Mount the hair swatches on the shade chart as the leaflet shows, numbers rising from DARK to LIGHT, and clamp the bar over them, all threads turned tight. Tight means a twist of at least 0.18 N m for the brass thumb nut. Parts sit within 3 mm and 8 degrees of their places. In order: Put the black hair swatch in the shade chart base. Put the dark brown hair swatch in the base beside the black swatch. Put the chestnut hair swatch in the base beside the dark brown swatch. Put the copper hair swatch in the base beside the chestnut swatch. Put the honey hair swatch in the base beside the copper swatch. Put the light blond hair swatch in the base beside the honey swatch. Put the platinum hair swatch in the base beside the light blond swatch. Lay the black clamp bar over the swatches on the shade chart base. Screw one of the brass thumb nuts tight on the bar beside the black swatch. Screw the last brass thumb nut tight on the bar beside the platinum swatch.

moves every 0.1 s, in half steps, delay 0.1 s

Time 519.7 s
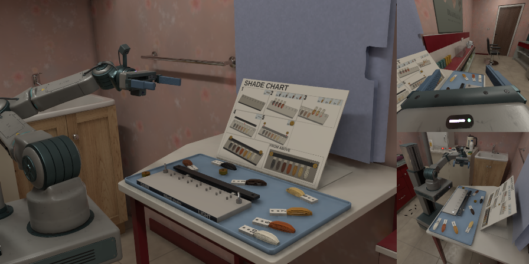C516 R476550545583506445445493417110e344574568

hold
B495500500
B482500500
B465500500
B454500501
B454500501
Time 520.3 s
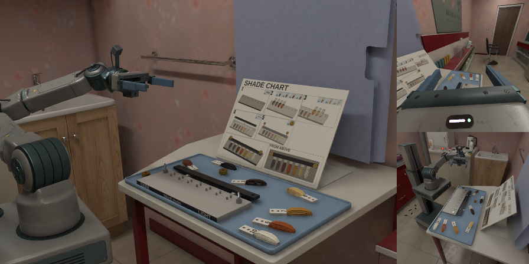C516 R466550539583506445445493417110e334574562

B464500500
B481500500
hold
hold
hold
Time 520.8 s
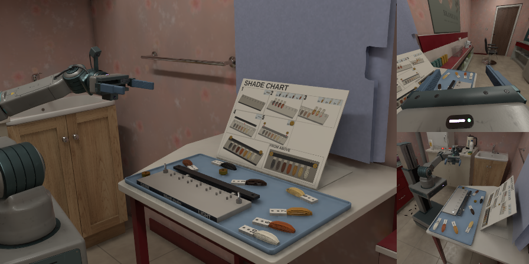C516 R458550535583506445445493417110e325574557

hold
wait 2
R500494500
R500484500e500484500
R500470500e500468500
R501456497e500454500
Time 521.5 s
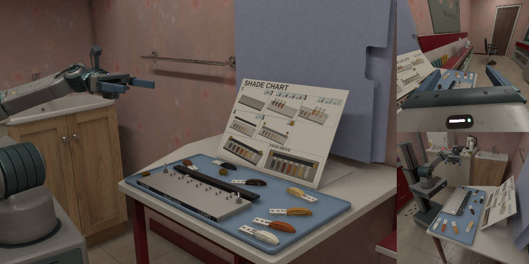C516 R458547535583506445445493417110e326571557

R501446497e500448500
R500444500e502446499
R500450500e500452500
R500452500e500454500
R500454500e500456500
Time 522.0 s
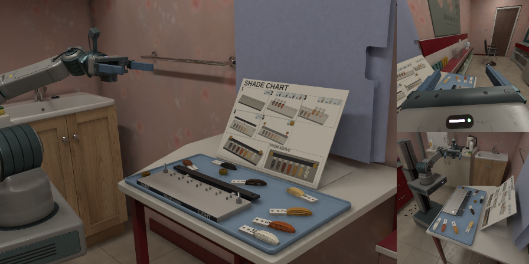C516 R458535535583506445445493417110e326558557

R500460500e500458500
R500458500e500458500
R499458498e500458500
R499456498e500456500
R500454500e500454500
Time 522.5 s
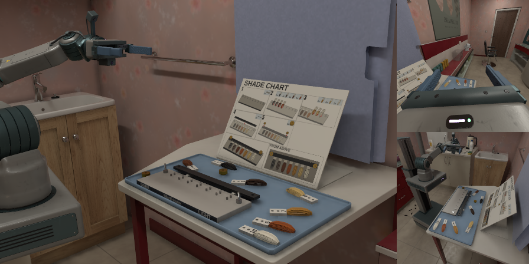C516 R458523535583506445445493417110e326547557

R502456499e500454500
R502464499e498462501
R500480500e498476501
R500492500
hold
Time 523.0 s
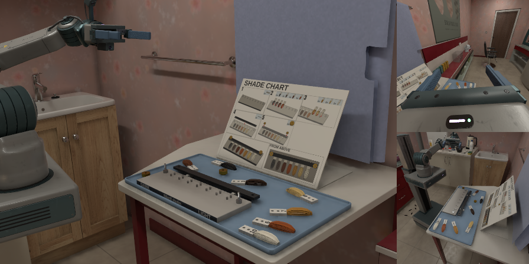C516 R458515535583506445445493417110e325539557

hold
hold
hold
R500500500
R503504501501496502500
R511516509504484505500
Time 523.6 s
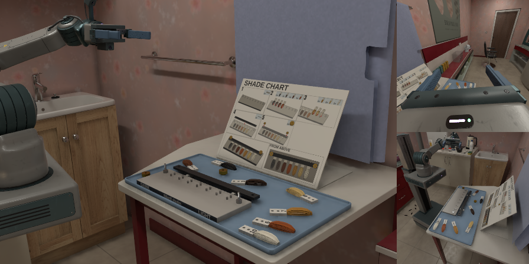C516 R458515535584506445446492416110e325539556

R524530516507468508460
R535546525509452514460
R544560535508440519460
R552564545506436521468
R556564552505434522500
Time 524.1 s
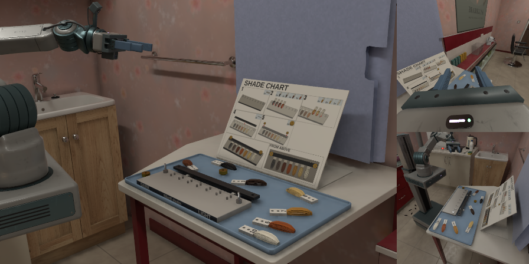C516 R467527542597520484485493401038e323512543

R562564558500436521500
R565564562498436521500e646330451
R563566554496434522500e674354455
R554570540495430525500e699370439
R538564522494434523500
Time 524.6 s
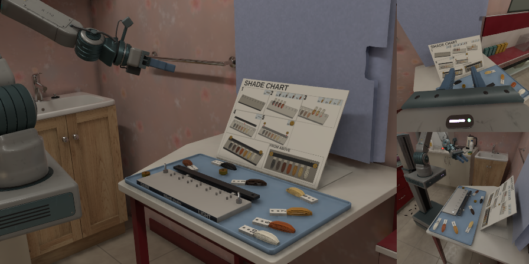C516 R483544555585539536541494409039e359473531

R525552513495442518500
R516542510493450513500e632462447
R517538514491452511500e602494498
R523542520488454510500e588524548
R528544523489454512500e585544578
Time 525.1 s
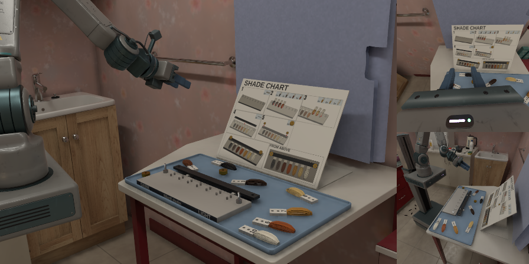C516 R488556559556551565577495437039e391465525

R533550525487450512500e595564590
R541560531483440512500e617570575
R549568537480434510500
R552570538480430508500
R550570539478430505500
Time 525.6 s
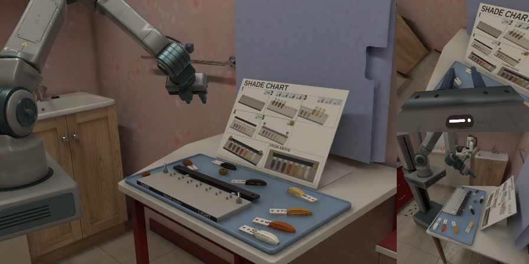C516 R499571567513566574599498485039e420484543

R550570539477430501500
R550568539479430498500e597608529
R550568539480428496500e588614521
R546566540481432493500
R542556535482442491500
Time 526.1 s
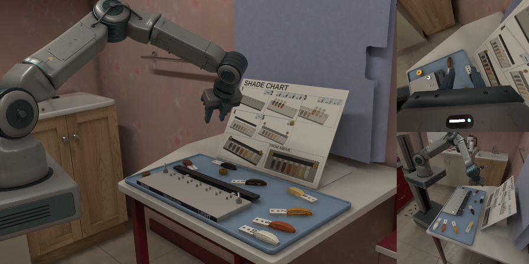C516 R511589577472580554589500546039e445511549

R534540527487456491500
R520522517494474494500
R509510508499488496500
hold
hold
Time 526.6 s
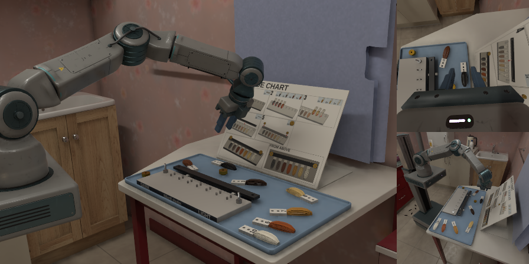C516 R516595580465584541576500565039e452522549

hold
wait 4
R500516500
R500536500
R501562497
R501576496
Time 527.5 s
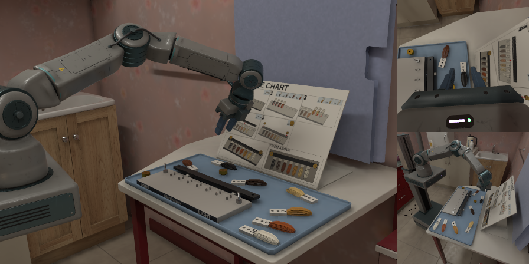C516 R516600581465584542577500564039e453525549

R500576494
R500564494500502500500
R501544496
R501526497
hold
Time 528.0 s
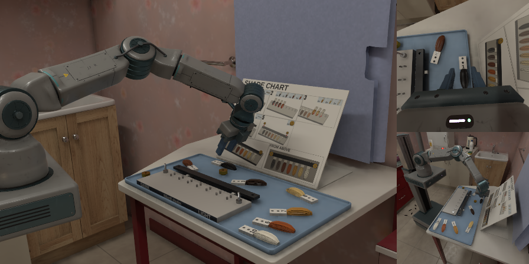C516 R516616579465584542577500564039e455533549

hold
hold
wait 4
R500512500
R500524500
R500532500
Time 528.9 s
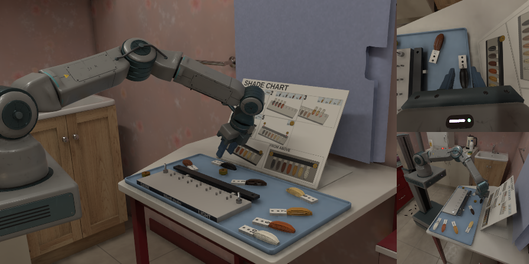C516 R516618579465584542577500564039e456535549

R500530500500498500500
R498524501
R498518501
hold
R500502500
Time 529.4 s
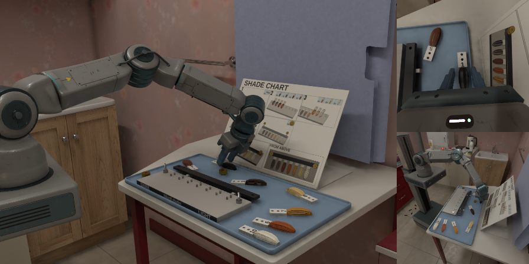C516 R516624580465584542576500564038e457538549

hold
R500502500500500500483
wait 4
R500502500500500500497
hold
hold
R497502497
R494502494e492502509
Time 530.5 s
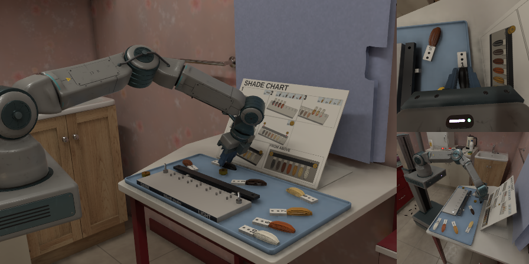C516 R516624580465584542576500564024e457538549

R489502491e490496509
R489502491e494494506
R491500492e493492504
R494500495498500501511
hold
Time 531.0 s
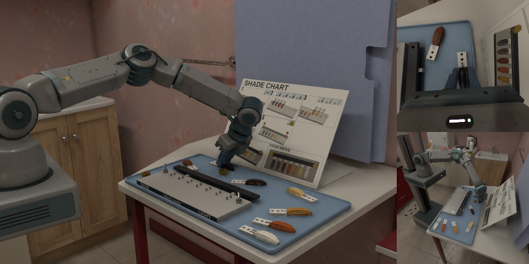C516 R514624578465584542576500564025e455537551

R498500501500500500500
hold
hold
hold
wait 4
R483502520
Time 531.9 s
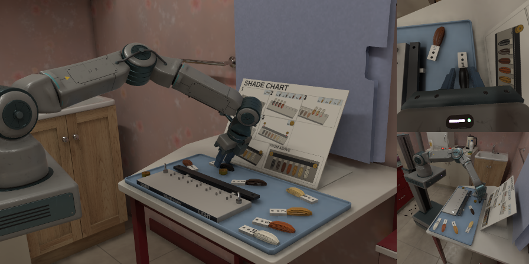C516 R514624578465584542576500564035e455537551

R468502537
R469504535
R487506512
R500508500
R501508497
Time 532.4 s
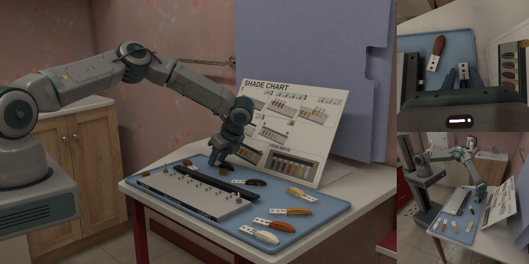C516 R509625583465584542576500564035e451536554

R500504500
hold
R500500500500500500481
hold
hold
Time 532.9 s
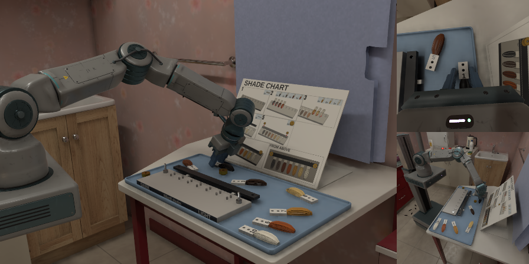C516 R509626583465584542576500564023e451536554

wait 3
R500492500500500500490
R500484500
R499462498
R497448497500504500500
R486446488500520500500
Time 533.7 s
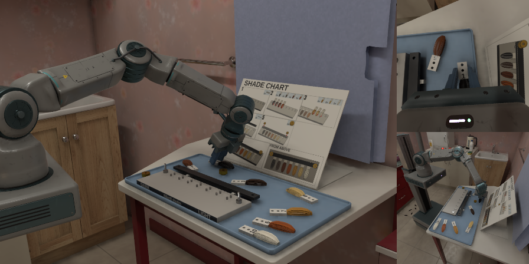C516 R509621583465584542577500564023e450531554

R470460476500538500500
R453478462498558501500e434424523
R442492453498572501500e424426524
R435500447498580501500e418428519
R434500443498582501500e418430513
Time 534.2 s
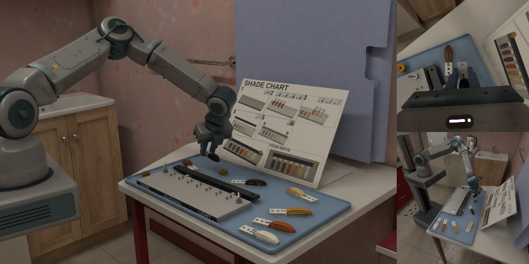C516 R499614575487584553597500524023e433513559

R432500443498582501500e418438511
R432500443498582501500e415446509
R432502443498582501500e413454508
R434504443498582501500e411464509
R440510449498574501500e418480513
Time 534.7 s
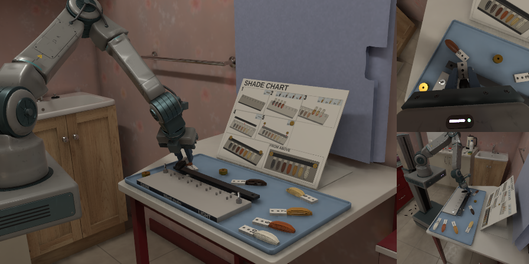C516 R482614561525584549589500454023e412499561

R452516458498562501500e431498515
R469518474500540500500
R485514486500520500500
hold
hold
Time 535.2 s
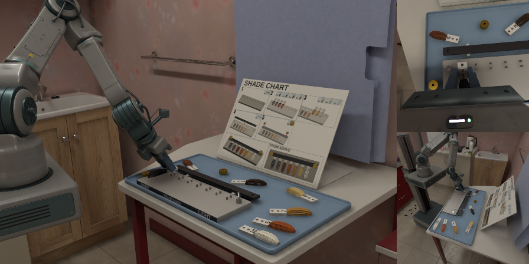C516 R473617554542584535564500423023e401500564

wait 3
R500500500
hold
hold
R500506506500502500500
R499514511500504500500
R500518508
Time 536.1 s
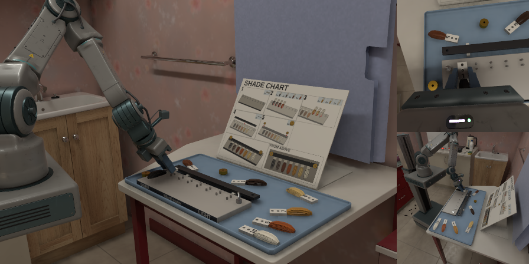C516 R473619555542584535563500423023e401501565

R501516504
R502514499
R500510500
R500506500
hold
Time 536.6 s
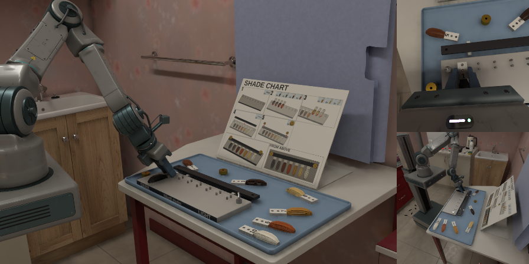C516 R473622556542584534563500422023e402505567

hold
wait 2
R500500500500500500510
R500500500500500500507
hold
hold
